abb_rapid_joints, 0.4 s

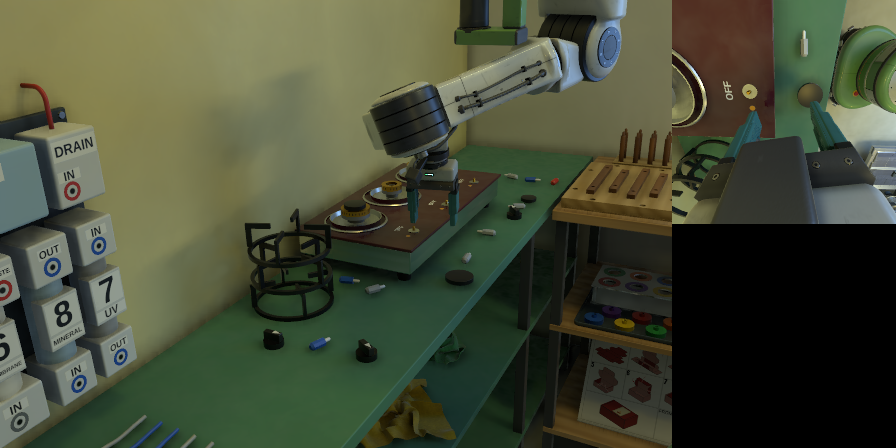R joints -70 82 111 133 -71 -74 13, 597 -2 136, 2 -12 -99, -98 -20 0, 72. Torso joints 488. Base. Camera 54 1236 658, 50 -79 -37, -86 -52 -6
MoveAbsJ [-70.0,82.0,111.0,133.0,-71.1,-73.7,12.7], vmax, fine, tool0;
g_MoveTo 71.7;
Set_torso [487.6];
Set_base [0.0,0.0,0.0];

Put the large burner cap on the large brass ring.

MoveAbsJ [-75.8,79.6,122.0,136.9,-62.1,-69.4,23.3], vmax, fine, tool0;
Set_base [0.1,0.0,0.0];
